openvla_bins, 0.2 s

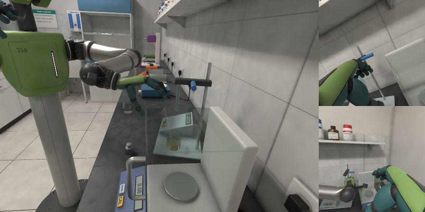R -379 -203 414, 60 48 64, 78 -16 -61, 96, tips 15 -12 123, 21 106 124, 4 106 125, -13 107 122, -28 104 102. L -21 -8 562, 59 79 20, -81 59 7, 78, tips 15 0 124, 21 -94 126, 4 -93 125, -12 -94 122, -27 -93 108. Camera 469, 4 -91 -40

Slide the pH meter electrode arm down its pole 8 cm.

128 128 128 128 128 128 255 128 128 128 128 128 128 128 128 128 128 128 128 128 128 128 145 105 117 144 146 128 208 128 128 128 128 128 128 128 128 128 128 128 128 128 128 128
